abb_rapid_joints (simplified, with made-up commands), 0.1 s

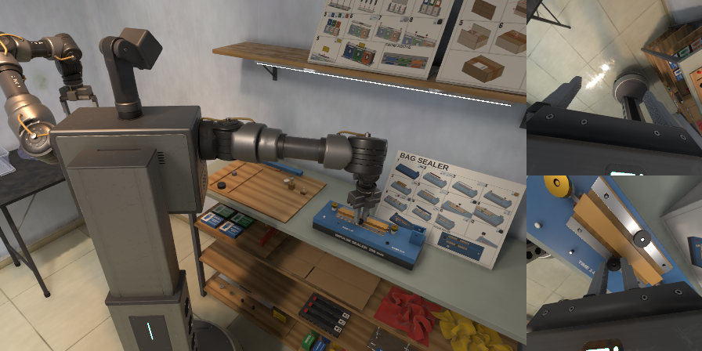R joints 84 113 -106 95 -69 0 52, 147 -718 85, 0 0 -100, 34 -94 0, 23. L joints 136 37 -134 93 -76 34 136, 534 381 358, 0 0 -100, 0 -100 0, 110. Torso joints 805. Base. Camera -819 -331 864, 86 -2 -52, -3 -100 -1
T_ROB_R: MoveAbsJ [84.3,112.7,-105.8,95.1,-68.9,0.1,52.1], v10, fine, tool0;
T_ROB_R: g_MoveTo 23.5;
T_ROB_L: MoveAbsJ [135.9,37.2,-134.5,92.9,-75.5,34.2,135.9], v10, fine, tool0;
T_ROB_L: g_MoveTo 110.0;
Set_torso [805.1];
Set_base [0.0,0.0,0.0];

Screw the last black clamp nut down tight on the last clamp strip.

T_ROB_R: MoveAbsJ [87.4,113.1,-106.8,95.0,-70.5,-1.1,78.6], v150, fine, tool0;
T_ROB_R: g_MoveTo 17.5;
